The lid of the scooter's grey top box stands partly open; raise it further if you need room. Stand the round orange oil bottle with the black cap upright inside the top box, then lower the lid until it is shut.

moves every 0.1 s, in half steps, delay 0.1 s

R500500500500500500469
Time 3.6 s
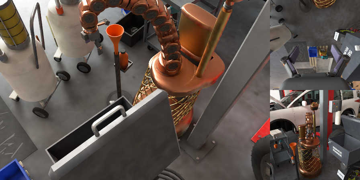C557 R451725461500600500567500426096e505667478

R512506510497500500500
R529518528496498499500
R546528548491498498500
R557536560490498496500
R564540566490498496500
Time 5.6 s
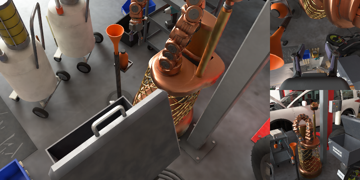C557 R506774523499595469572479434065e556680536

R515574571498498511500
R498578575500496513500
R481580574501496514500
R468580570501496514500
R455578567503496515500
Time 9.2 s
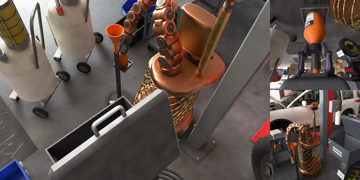C557 R482841561475591466581500441039e533734585

R502476504500500500500
R506450505
R513426509
R523410510502498501500
R541404498503496500500
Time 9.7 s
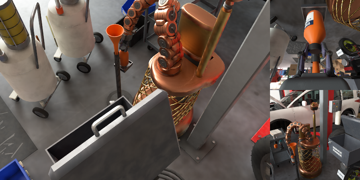C557 R484832562476591466581499441039e536728583

R554410483504492498500
R560414462501490498500
R554416449500490500500
R546420437499488502500
R539424428499486502500
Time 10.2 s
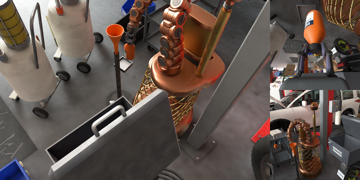C557 R497809556479592467584500446039e553709571

R525426422499488502500
R517426417497488500500
R500430411497488500500
R488436410499490502500
R476440408499490502500
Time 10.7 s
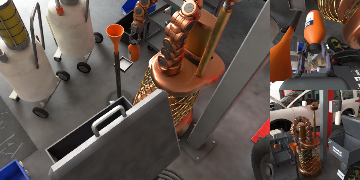C557 R503790535483592465590500455039e562698554

R465444409497492500500
R455448411497494503500
R452454411497496503500e452464458
R454456413e443454443
R453458414499498502500e445456442
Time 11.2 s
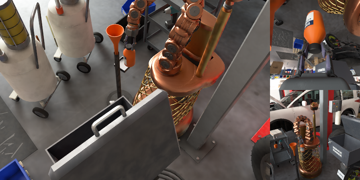C557 R494777512485592464592500462039e554688543

R454456413e451464447
R456454410e455470451
R462452406e461472448
R468452406496502502500e469472444
R473448406496504502500
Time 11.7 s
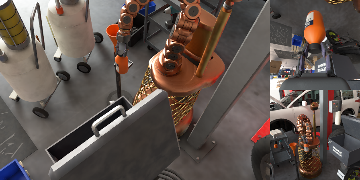C557 R482766488486593465593500463039e541678527

R482444405499506502500
R493444404499508502500
R500442405497508503500
R510440408496508502500
R520438409497510500500
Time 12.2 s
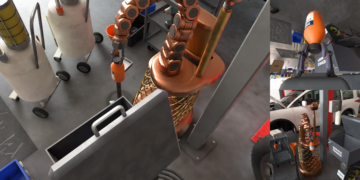C557 R479752463484592466591500458039e539670508

R528438413497510503500
R534440418497510503500
R535450432497510500500
R529458445497508500500
R517472468
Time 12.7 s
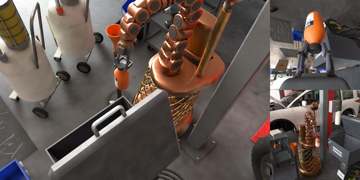C557 R487738441481592467586500450039e548665492

R508488488499502502500
hold
hold
hold
R500494503
R502488501e503490500
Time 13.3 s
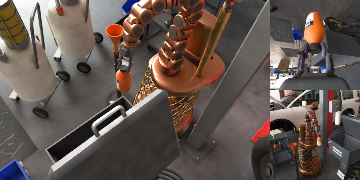C557 R489735436479592467585500448039e551664489

R502476501e503478500
R500464500e503466500
R499452502e502458501
R500442500e503454503
R502446501e503456503
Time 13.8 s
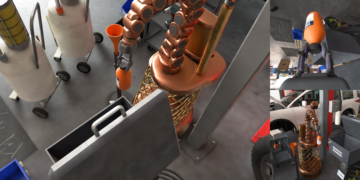C557 R489728437479592467585500448039e552658489

R500454500e503458503
R500456500e502458501
R502454501e502456501
R500452500e502456501
R500456500e502456501
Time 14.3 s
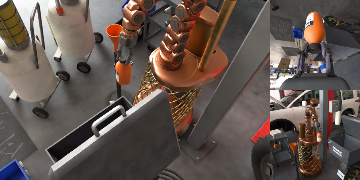C557 R489716437479592467585500448039e552647489

R500452500e502456501
R502454501e502458501
R502456501e502458501
R500454500e502458501
R502454501e502458501
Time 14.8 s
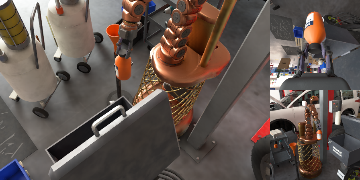C557 R489705437479592467585500448039e552636489

R500458500e502460501
R500458500e502458501
R502456501e500456500
R502462501e499458502
R502474501e499470502
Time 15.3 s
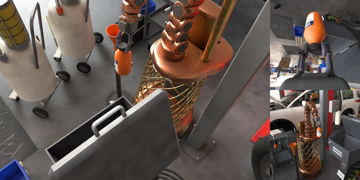C557 R489694437479592467585500448039e552625489

Re500486500
hold
hold
hold
hold
R499492473
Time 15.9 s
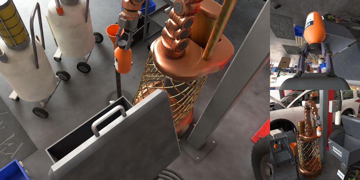C557 R489692437479592467585500448039e552621489

R501490443
R501488413
R500484402496498502500
R498482392
R498488390496498502500
